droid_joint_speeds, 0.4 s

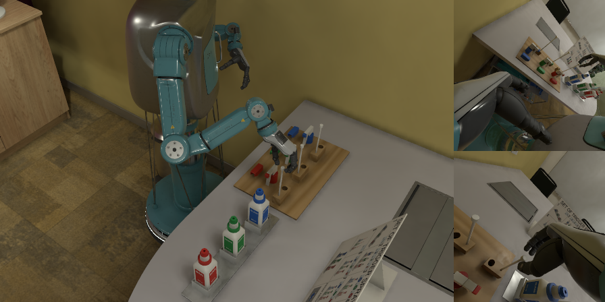R joints 9 38 -5 124 15 -93 47, 432 -359 194, 0 0 -100, 89 -46 0, 26, tips 15 26 125, 21 67 125, 4 67 126. L joints -35 13 15 134 76 -82 35, 190 133 183, -32 -92 -22, -80 14 58, 96, tips 15 12 123, 21 -106 124, 4 -106 125. Torso joints 367. Base. Camera 428 -1448 1281, -12 71 -69, 99 16 -1

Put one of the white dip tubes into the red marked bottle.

[-0.02, -0.02, -0.02, -0.03, -0.03, 0.05, 0.01, 0.75, 0.000, 0.005, 0.000, 0.000, -0.005, 0.000, 0.000, -0.007, 0.000, 0.00, 0.00, 0.00, 0.00, 0.00, 0.00, 0.00, 0.00, 0.000, 0.000, 0.000, 0.000, 0.000, 0.000, 0.000, 0.000, 0.000, 0.000, 0.000, 0.000, 0.000]
